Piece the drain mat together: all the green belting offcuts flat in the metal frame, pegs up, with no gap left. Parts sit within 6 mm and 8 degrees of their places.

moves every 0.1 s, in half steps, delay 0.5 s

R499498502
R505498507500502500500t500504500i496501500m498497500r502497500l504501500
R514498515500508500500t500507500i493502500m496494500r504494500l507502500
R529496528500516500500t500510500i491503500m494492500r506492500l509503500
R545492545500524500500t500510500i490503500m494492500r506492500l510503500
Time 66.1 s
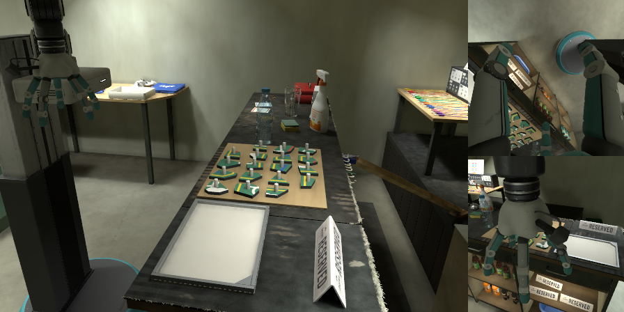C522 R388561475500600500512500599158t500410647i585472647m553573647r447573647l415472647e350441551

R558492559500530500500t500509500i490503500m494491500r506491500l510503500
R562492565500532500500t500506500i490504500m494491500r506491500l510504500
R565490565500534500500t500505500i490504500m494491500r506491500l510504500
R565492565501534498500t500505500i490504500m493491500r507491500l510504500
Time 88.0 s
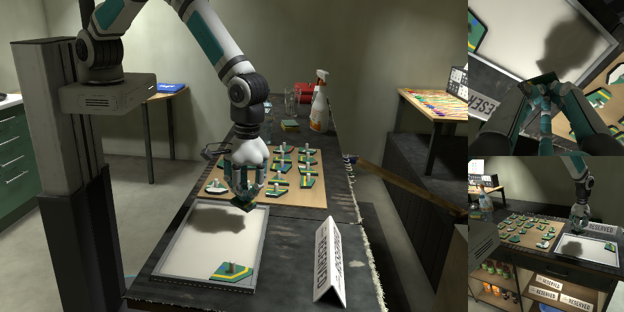C522 R506602435500600500542500591008t500489646i511496646m508510646r493510646l489496646e447477487

R495544472499496502500
R498532493r507489493l512505493
R499514502498500499500
R499502504
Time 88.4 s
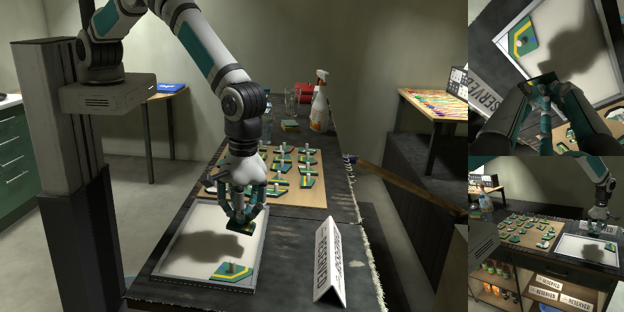C522 R503604412500600501510499599008t500489646i511496646m508510646r493510646l489496646e446490477

hold
hold
hold
hold
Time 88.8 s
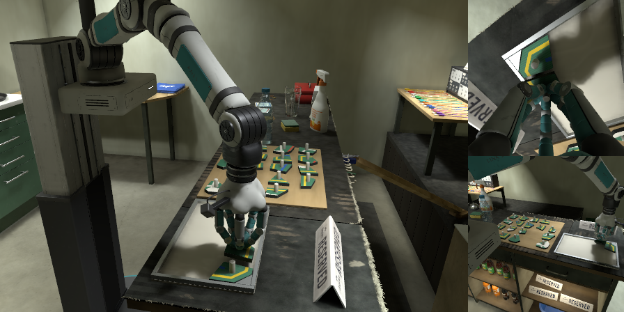C522 R503613406499600501507499600008t500489646i511496646m508510646r493510646l489497647e447498474

R499496504
hold
R499496504
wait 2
R497504503500498500500i489504494m493490493l512505492
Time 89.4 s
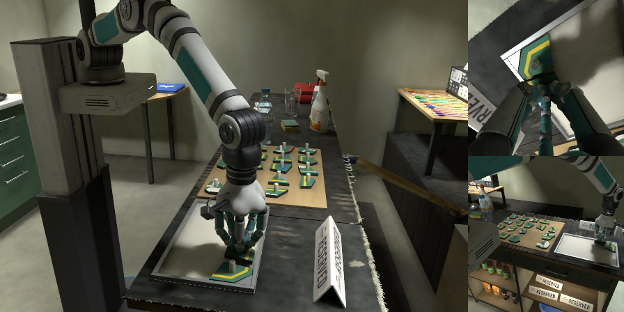C522 R503613407500600500507500600008t500489646i511496646m508510646r493510646l489497647e447497474

R497512503
R497514503500498500500
R499510502
R500508500
R501508498t500506497i491503495m495492495r505492495l509503495
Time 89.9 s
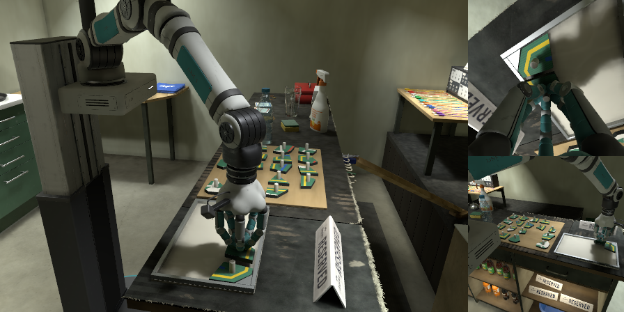C522 R503613407500600500507500600008t500489646i511496646m508510646r493510646l489497647e447497474

R500506500t500502499i497501498m498497498r502497498l503501498
R499502502t500499500i501500500m500501500r500501500l499500500
hold
Rt500499500i501500500m500501500r499500500l499500500
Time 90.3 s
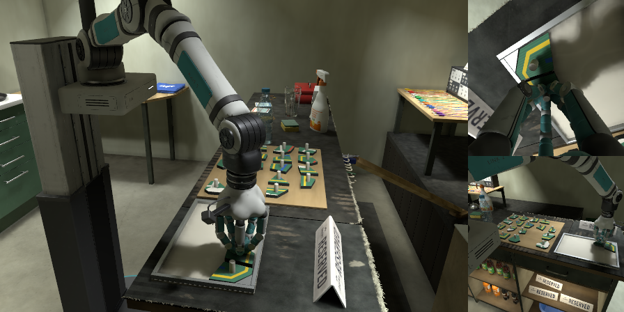C522 R503616407500600500505500600008t500489646i511497646m508510646r493510646l490497646e448500473

Rm501501500r499500500
Rt500497500i503499500m502502500r498502500l497499500
R499498502t500492499i506498499m504505499r496506499l493497499
Rt500493500i505498500m503505500
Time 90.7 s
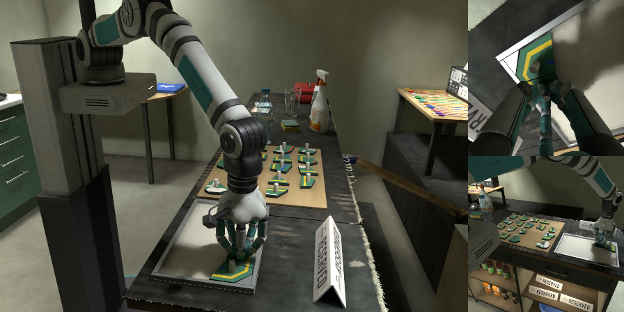C522 R503618406500600500505500600011t500487647i513496647m508512646r492512647l488496647e448501473

Ri504498500m502503500r498503500l495498500
R497494503
R497484503
R497472503
R501452508
R504438520500502500500
